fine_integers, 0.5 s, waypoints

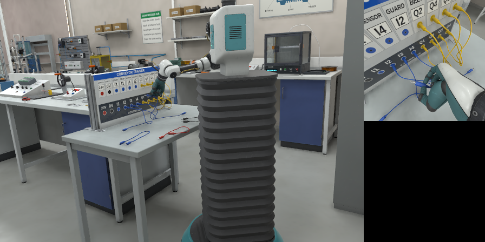R 400 -467 940, 55 31 -78, -4 -92 -39, 1, tips 18 34 106, 19 56 108, 7 45 63, -10 43 56, -22 42 51. Base. Camera 321 1454 1256, -6 -97 -25, -100 7 -6
40018,-46655,94023,-26455,2122,-7807,115,1815,3448,10594,1891,5625,10752,672,4500,6284,-1008,4275,5567,-2209,4168,5051,0,0,0

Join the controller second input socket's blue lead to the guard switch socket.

40438,-50005,96771,-26425,7672,-9019,54,2016,3948,10394,1960,5211,10536,672,4503,6277,-1024,4295,5550,-2178,4166,5042,14,-14,1
